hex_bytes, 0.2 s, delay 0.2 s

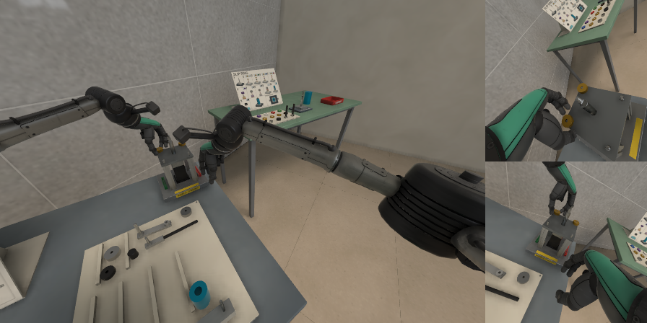R -112 315 382, -16 98 -10, -47 1 88, 35, tips 15 22 124, 24 72 126, 6 71 125, -10 40 66, -21 39 59. L -311 290 511, 1 100 0, -7 0 -100, 39, tips 14 -21 124, 24 -76 125, 6 -72 125, -10 -41 62, -22 -40 57. Base. Head 6 21. Camera 1208, -1 57 82, 100 3 0

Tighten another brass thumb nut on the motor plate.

800800800800800800A258008008008008008008008008008008008008008008007DC7FF7F88037F3688AFF8067AC7FA8008008008008287F9800808801800800800800800800800800
